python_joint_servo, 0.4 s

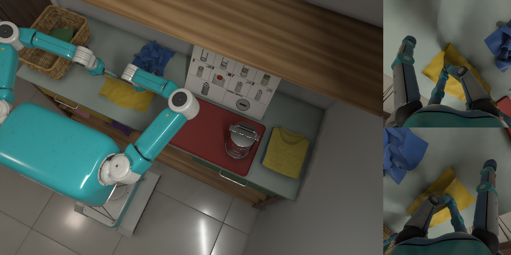R joints 100 46 -92 109 84 -70 -98, 466 -106 99, 26 2 -97, -96 -6 -26, 0, tips 0 1 122, 83 0 119, 0 7 128, -76 0 122. L joints 96 47 -87 112 -97 76 90, 454 122 101, 24 2 -97, 97 6 24, 0, tips 0 4 124, 75 0 122, 0 -3 127, -85 0 118. Torso joints 379. Base. Camera -44 -583 1330, 31 14 -94, 40 -92 0
right.servo_j([1.746, 0.797, -1.600, 1.907, 1.464, -1.220, -1.702])
right.gripper.move(0.000)
right.move_thumb(0.000, 0.001, 0.122)
right.move_index(0.083, 0.000, 0.119)
right.move_middle(0.000, 0.007, 0.128)
right.move_ring(-0.076, 0.000, 0.122)
left.servo_j([1.684, 0.827, -1.520, 1.952, -1.700, 1.327, 1.566])
left.gripper.move(0.000)
left.move_thumb(0.000, 0.004, 0.124)
left.move_index(0.075, 0.000, 0.122)
left.move_middle(0.000, -0.003, 0.127)
left.move_ring(-0.085, 0.000, 0.118)
torso.move(0.379)
base.move(0.000, 0.000, 0.000)

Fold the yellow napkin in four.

right.servo_j([1.726, 0.815, -1.633, 2.045, 1.333, -1.213, -1.559])
right.move_thumb(0.000, 0.025, 0.100)
right.move_index(0.085, 0.000, 0.117)
right.move_middle(0.000, -0.041, 0.085)
left.servo_j([1.659, 0.820, -1.551, 2.084, -1.824, 1.327, 1.726])
left.move_thumb(0.000, -0.025, 0.099)
left.move_middle(0.000, 0.041, 0.085)
